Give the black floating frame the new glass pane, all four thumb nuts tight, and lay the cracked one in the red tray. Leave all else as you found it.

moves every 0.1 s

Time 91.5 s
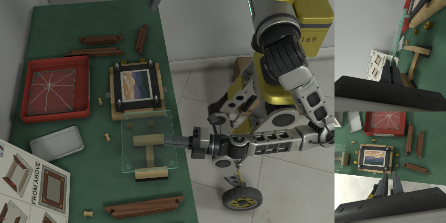C553 R487679498465592484458500591013e527635575 L498723394400500509500600501004e624723402

L492494531e497476450
L493493533e486465428
L493494534e475475443
L492495533
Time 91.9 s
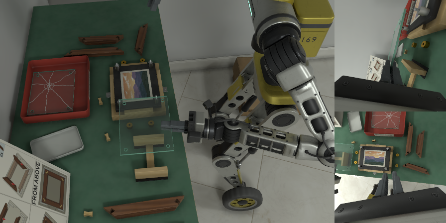C553 R487679497465592484458500591013e527635575 L495722406400500509500600501004e618713379

L490494539
L489492549500500501500
L488492555
L488491557500500501500
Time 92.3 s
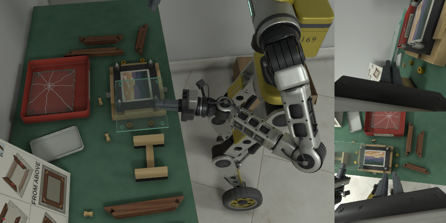C553 R487679497465592484458500591013e527635575 L491720426400501508501600501004e604721379

L488493557
L488496557500500502500
L488502554
L489507549500500501500
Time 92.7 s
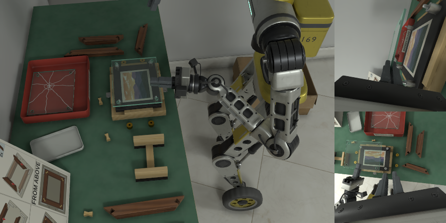C553 R487679498465592484458500591013e527635575 L486719452400500507500600500004e593735398

L493512536e489512533
L496514520e496505517
L499512508e501501507
L500506502e501500503
